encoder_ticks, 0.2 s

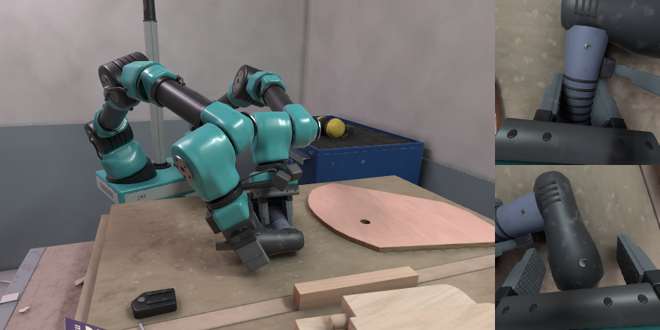R joints -2 58 51 3 54 124, 855 -228 30, 29 38 -88, 80 -60 0, 94. L joints -20 68 46 159 -51 -4, 812 -129 28, 35 -16 -92, -51 -86 -5, 37. Camera 1251 -574 345, -73 61 -30, 64 77 1
2030,2705,2633,2087,2662,3459,94,1825,2826,2568,3859,1463,2002,37

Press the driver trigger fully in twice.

2037,2678,2655,2089,2664,3459,94,1824,2823,2567,3859,1458,2001,0
